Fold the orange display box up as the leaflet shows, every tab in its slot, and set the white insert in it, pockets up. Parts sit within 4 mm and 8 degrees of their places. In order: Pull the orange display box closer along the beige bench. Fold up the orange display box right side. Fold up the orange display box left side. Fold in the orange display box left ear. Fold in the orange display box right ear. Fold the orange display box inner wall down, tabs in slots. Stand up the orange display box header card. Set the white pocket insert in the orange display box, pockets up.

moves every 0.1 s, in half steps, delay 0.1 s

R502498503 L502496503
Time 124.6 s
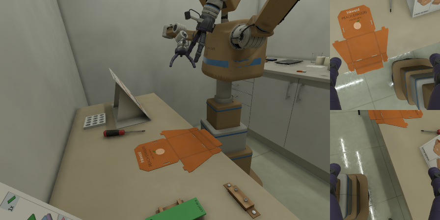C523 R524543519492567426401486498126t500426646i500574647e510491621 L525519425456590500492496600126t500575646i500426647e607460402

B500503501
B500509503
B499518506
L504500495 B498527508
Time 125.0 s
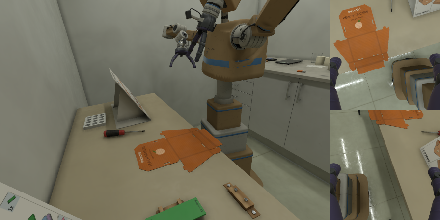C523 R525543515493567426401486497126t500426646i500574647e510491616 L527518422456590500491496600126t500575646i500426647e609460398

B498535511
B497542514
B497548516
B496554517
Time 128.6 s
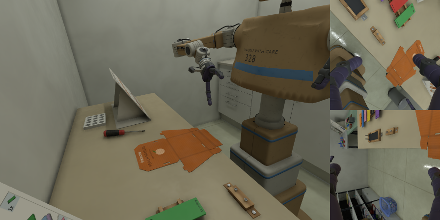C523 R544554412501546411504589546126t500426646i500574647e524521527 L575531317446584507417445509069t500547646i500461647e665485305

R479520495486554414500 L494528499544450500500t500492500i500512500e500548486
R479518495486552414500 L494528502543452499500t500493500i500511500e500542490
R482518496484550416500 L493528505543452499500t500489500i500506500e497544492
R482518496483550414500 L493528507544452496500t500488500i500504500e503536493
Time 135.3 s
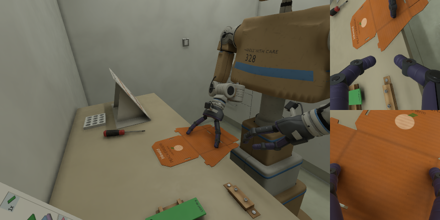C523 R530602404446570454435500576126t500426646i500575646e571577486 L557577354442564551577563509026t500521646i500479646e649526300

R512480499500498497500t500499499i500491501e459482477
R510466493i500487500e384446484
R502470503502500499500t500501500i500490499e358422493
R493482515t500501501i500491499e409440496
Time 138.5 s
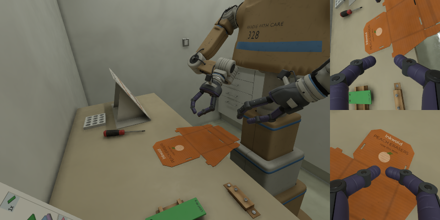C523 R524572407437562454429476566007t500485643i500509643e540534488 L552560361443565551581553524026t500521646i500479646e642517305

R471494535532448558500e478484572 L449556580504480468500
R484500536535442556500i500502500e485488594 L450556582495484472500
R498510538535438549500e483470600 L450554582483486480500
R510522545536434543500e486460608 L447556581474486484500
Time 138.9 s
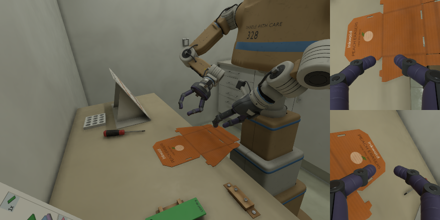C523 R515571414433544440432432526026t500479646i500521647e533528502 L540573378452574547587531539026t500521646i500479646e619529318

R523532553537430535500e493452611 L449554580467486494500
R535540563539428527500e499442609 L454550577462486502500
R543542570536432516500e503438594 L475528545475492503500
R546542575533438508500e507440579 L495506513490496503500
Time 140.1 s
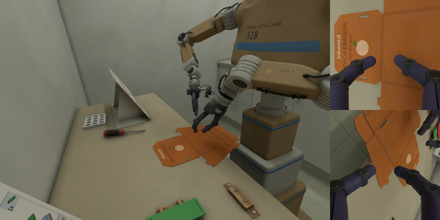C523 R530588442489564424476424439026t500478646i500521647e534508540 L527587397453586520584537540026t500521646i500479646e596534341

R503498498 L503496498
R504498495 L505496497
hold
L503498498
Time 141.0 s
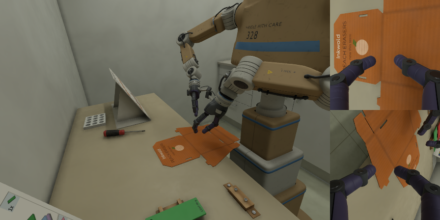C523 R530593441489564424480424439026t500478646i500521647e534513536 L528592396453586520584536540026t500521646i500479646e599536341

R508572484502490513500 L502536496
R510544476501494509500e498534460 L503522498
R512514465e492518461 L504514499
R511492460e491508470
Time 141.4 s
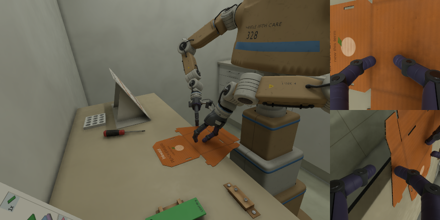C523 R532605437489564424489423437026t500478646i500521647e534520530 L528599396453586521584536540024t500519645i500479646e600537341

R509480464e491500480 Lt500505502
R504474478e490492490
R499472488 Lt500507503
R497472495 Lt500508503
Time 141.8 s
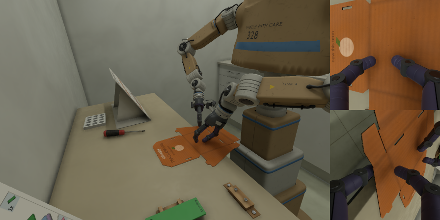C523 R533602430488564424490423437026t500478646i500521647e532520525 L528599397453586521584536540022t500518644i500479646e601537341

R495472493
R492472489 L502508496t500509503
R484470484t500504499 Lt500510503
R478468476 Lt500511504
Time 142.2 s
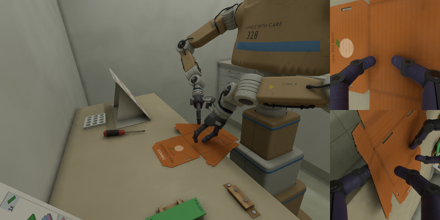C523 R532597429488564424490423436030t500474647i500521647e531517526 L528599396453586521584536540022t500517644i500479646e601537341

R475468471t500506498 Lt500513504
R478474466t500507498 Lt500514504
R485482462t500507498 Lt500515504
R493490459t500506499 Lt500516504
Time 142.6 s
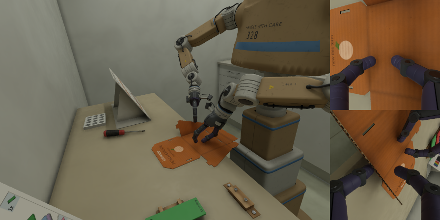C523 R526592424488564424490423437028t500476646i500521647e528514523 L527599396453586521584537540022t500517644i500479646e601537341

R501496463t500505499e491502463 Lt500517505
R508504467e495506465 Lt500517505
R512510472t500502500e499512471 Lt500518505
R509510479t500500501 Lt500518504
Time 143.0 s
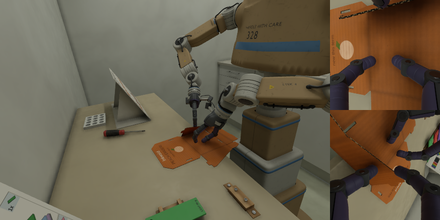C523 R526591416489564424490423437023t500482645i500521647e527514516 L527599396453586521584537540023t500518645i500479646e601537341

R507508485t500499501 Lt500519504
R506504491t500497501 Lt500520504
Rt500496501
Rt500495501 Lt500521504
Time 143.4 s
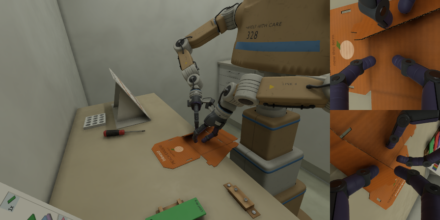C523 R527593413488564424490424436022t500483645i500521647e527516512 L527599396453586521584537540023t500519645i500479646e601537341

Rt500495501
Rt500494502 Lt500521504
Rt500494502
Rt500493502
Lt500521504
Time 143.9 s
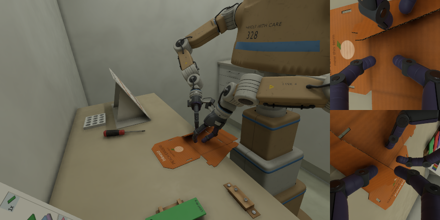C523 R527593413488564424490423437024t500481645i500521647e527516512 L527599396453586521584537540024t500520645i500479646e601537341

Rt500493502
Rt500492503
hold
R504504499t500492503
Rt500491503
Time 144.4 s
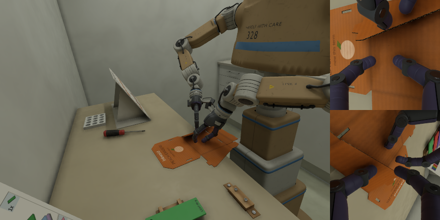C523 R527593413488564424490423437024t500480645i500521647e527516512 L527599396453586521584537540024t500520645i500479646e601537341

hold
Rt500490503
Lt500522504
Rt500490503
Rt500489503
hold
hold
Rt500488503
hold
hold
hold
Rt500487502
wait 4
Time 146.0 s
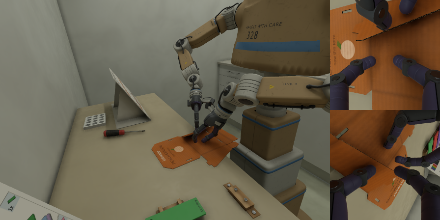C523 R527592412488564424490423437026t500479645i500521647e527516512 L527599396452586521584537540025t500520645i500479646e601537341

Rt500487503
hold
hold
Rt500488503
hold
Rt500488504
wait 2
R493500507t500488503
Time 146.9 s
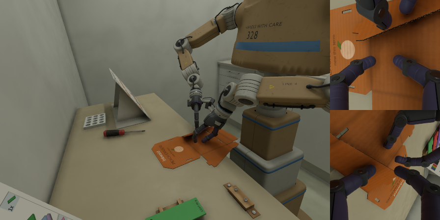C523 R527592413488564424490423437026t500479646i500521647e527516512 L527599396452586521584537540024t500520645i500479646e601537341

R483492514 Lt500522503
R483490522t500491502
R490490531t500497500
R502492538t500501499
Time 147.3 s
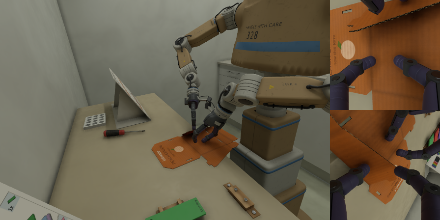C523 R523591416488564424490423436036t500469649i500521647e526514515 L527599396452585521584537540026t500521645i500479646e601537341

R509492540t500505499 L510506500t500520504
R512474541t500508498 L507486500
R511456536500504497500t500508498e499466537 L507466495498502501500t500518504e490486493
R517454500504522485500e489472498 L529460482494518512500t500510502
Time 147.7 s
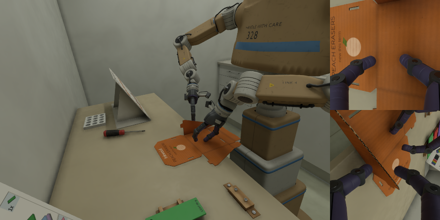C523 R525586426488564425488424437029t500476647i500521647e527509526 L527595396453586521584537539043t500538649i500479646e600536340

R524466461508542470500 L558464468487534524500t500490499
R519484433512550462500 L575474457485542528500t500484497
R506500425512552462500 L576482451485542528500t500485497
R492520430512554462500 L572492446486544529500t500492498
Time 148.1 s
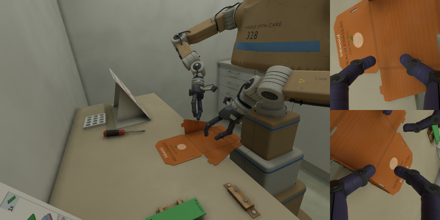C523 R528582416482572433454434440027t500478646i500521647e524508516 L539590389445580525584553515032t500527647i500479646e610534328

R486536442511554460500 L568502447486544529500
R479552463511554460500e510522414 L560522453486542529500
R477562485512550465500e515526435 L548544464485542530500t500499500
R483552497507530478500e515524462 L529564482485542530500
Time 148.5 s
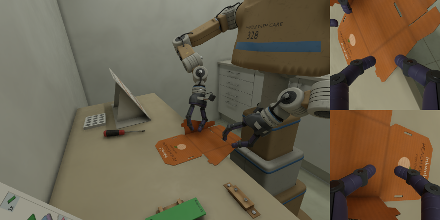C523 R523594405481584450415461465027t500478646i500521647e525513492 L554595378439570537568570479027t500522646i500479646e635529313

R494536502503510493500 L511572502486540529500
R500522503 L496550522491526519500
R502514503 L487518534
L482494537
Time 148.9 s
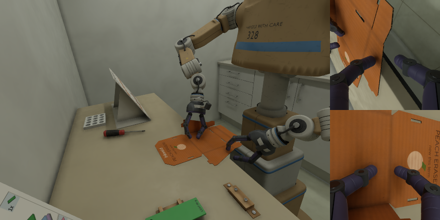C523 R522599405482586451412464468024t500481645i500521647e527516490 L554605380438564545552577462026t500522646i500479646e637533316

Rt500496502 L482480533
Rt500494503 L485472520
Rt500493503 L490472507
Rt500492503 L493472500
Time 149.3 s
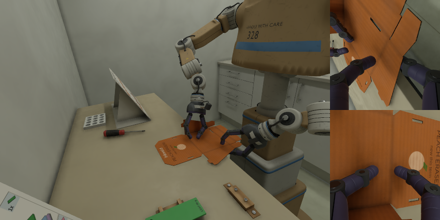C523 R523599405483586451412464468022t500483644i500521647e527516490 L550601385438564544552576463027t500522646i500479646e633535318

Rt500491504 L494472502
L487472502
Rt500490504 L478472501t500496499
Rt500488504 L467468502t500494499e470488496
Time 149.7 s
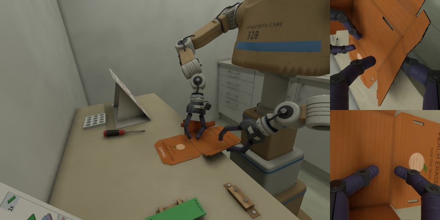C523 R522599405482586451412464469022t500483645i500521647e527516490 L548596385438565544553576462031t500526647i500479646e632533317

Rt500487504 L461468503e463488499
Rt500485504 L459474512t500492498e462494505
Rt500484504 L461480518t500493498e462500512
Rt500483504 L467490523t500494498e466506517
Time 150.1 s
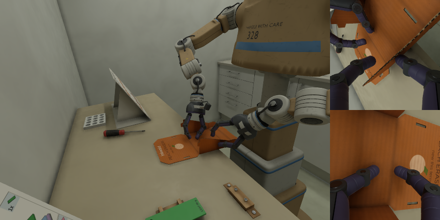C523 R522599405482585451412464469021t500484645i500521647e527516490 L540591385438564544552576463027t500523646i500479646e625531317

Rt500482504 L475498527t500495499e471510521
Rt500481504 L484504529e476512522
Rt500481504 L488508528t500499500e483512522
Rt500480504 L493510522e487512519
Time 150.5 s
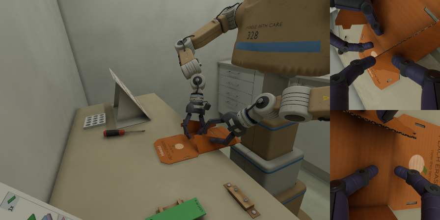C523 R521599405482585451412463469023t500482645i500521647e527516490 L535591390438564544552576463022t500517645i500479646e619533321

L497510517t500502500e490508514
Rt500480504 L500506510t500503501
Rt500479504 Lt500505502
Lt500505502
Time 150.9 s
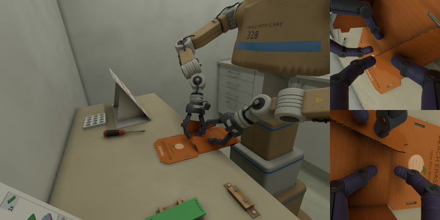C523 R521599405481585451412463469024t500481645i500521647e527516490 L534593393438565544553576463022t500517644i500479646e617535323

Rt500479504 Lt500506502
Lt500507502
Rt500479504
Lt500508503
Lt500508503
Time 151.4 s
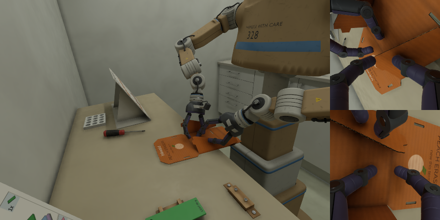C523 R521599405481585451412463469024t500480645i500521647e527516490 L534593393438564544553576463023t500518645i500479646e617535323

Rt500479504 Lt500509503
Lt500509503
Lt500510503
hold
Lt500510503
Rt500479504 Lt500511503
hold
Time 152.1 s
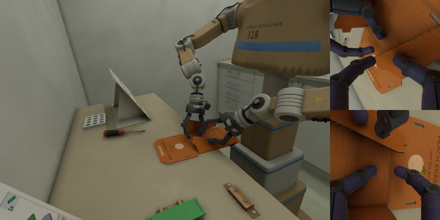C523 R521599405481585451412463469025t500480645i500521647e527516490 L534592393438564544552577463025t500520645i500479646e617534323

Lt500512503
hold
Lt500512503
Lt500512503
Lt500513503
hold
hold
Lt500513503
hold
Lt500514503
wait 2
L505500494
L510494483
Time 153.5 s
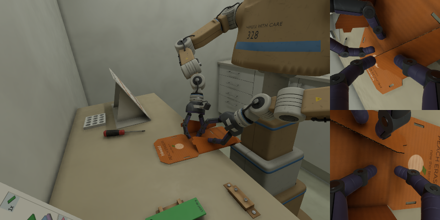C523 R521599405481585451412463469025t500480645i500521647e527516490 L534592392438564544552577463028t500524646i500479646e617534323

L514490475
Rt500479504 L519490472t500505501
L526492471t500499500
L536496475502496499500t500496500
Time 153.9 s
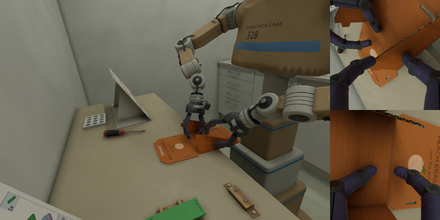C523 R521599405481585451412463469025t500480645i500521647e527516490 L537590387438565544553576463038t500533648i500479646e621532319

Rt500479504 L557506480513480491500t500491498
L578516486523460481500t500491498
L586526500528452478500t500493498
L578534516528454478500
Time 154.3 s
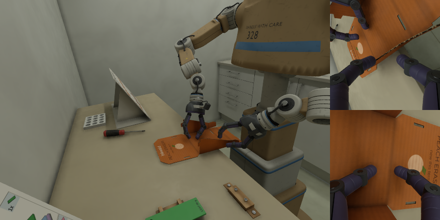C523 R521599405481585451412463469025t500480645i500521647e527516490 L552594383435566538567573488028t500523646i500479646e636533316

L549524524517472486500
L520506528507490495500
L504496529502494499500e493514515
Rt500480504 L499492530502490499500
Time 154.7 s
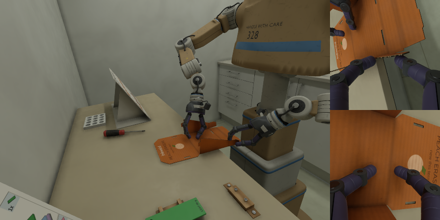C523 R521599405482585451412463469026t500479645i500521647e527516490 L559597388435567535573568504027t500522646i500479646e641537320

L493492532503488500500
L488494531504486499500
Rt500481504 L479494529503484498500
L471494525503484498500
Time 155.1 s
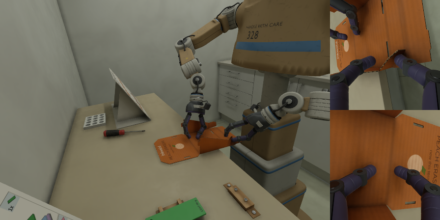C523 R521599405482585451412463469026t500479645i500521647e527516490 L556596394432567531573568513027t500522646i500479646e640541325

L467496516504484499500
L464498508504482499500
L464498498503482498500t500499500
Rt500482504 L463498489504482499500
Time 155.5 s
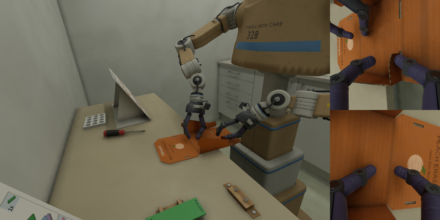C523 R521599405482585451412463469026t500479645i500521647e527516490 L547596396430567523571566525027t500522646i500479646e634547333

L468498483504484499500
L479498481504488499500
L491498487502492499500
L500498497500498500500
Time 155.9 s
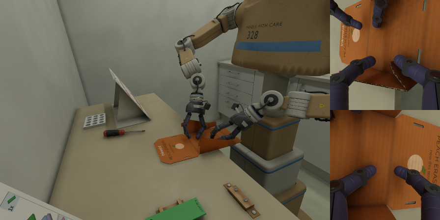C523 R521599405482585451412463469025t500479645i500521647e527516490 L542596392428567519569564534026t500521646i500479646e633548335

Rt500483504 L515498514497508502500e497498495
L529498524494514502500
L542496522494520502500t500501500
L546496514494520502500
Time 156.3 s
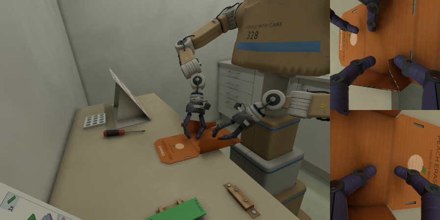C523 R522599405482585451412463469025t500480645i500521647e527516490 L547596396430567523571566525026t500521646i500479646e634547333

L532498507497514502500
L512498504
Rt500483503
hold
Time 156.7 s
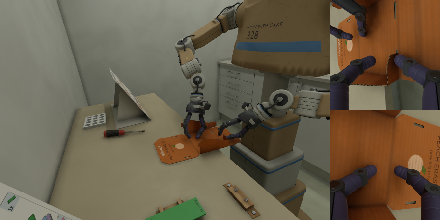C523 R522599405482585451412463469025t500480645i500521647e527516490 L552596396430567526572567520027t500522646i500479646e637546331

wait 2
L500498503
L499500506
hold
Rt500484504
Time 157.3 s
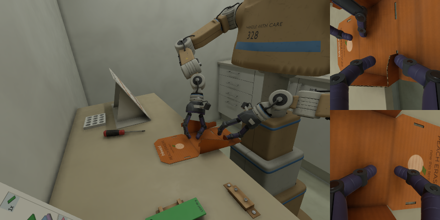C523 R522599405482585451412463469025t500480645i500521647e527516490 L551596397430567526572567520027t500522646i500479646e636546331

hold
hold
R499510506
R492510503
R484510499
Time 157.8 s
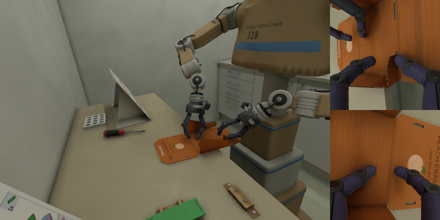C523 R521599405482585451412464469026t500479645i500521647e527516490 L551596397430567526572567520027t500522646i500479646e636546331

R480512497t500486504 L500498500
R478514496t500489504
R480516497t500493503
R486520498t500496502
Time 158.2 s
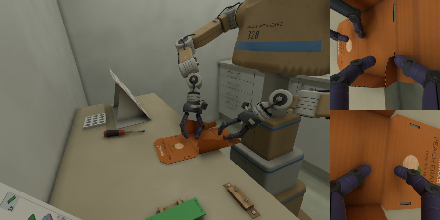C523 R518598404484586451412465468033t500472647i500521647e527515489 L551596397430567526572567520027t500522646i500479646e636546331

Rt500496502
Rt500497502
Rt500499502
Rt500499502
R492516503t500500502 L503480493
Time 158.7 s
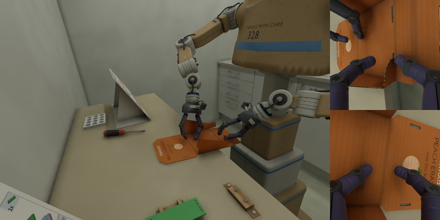C523 R518598403484586452412466468031t500474647i500521647e527515488 L551596397430567526572567520027t500522646i500479646e636546331

R495510503t500499502 L508450484
R495506503 L503440480490512497500
R495502503t500498501 L493454483474530491500e423444450
R496488505 L484468482464542487500e379428458
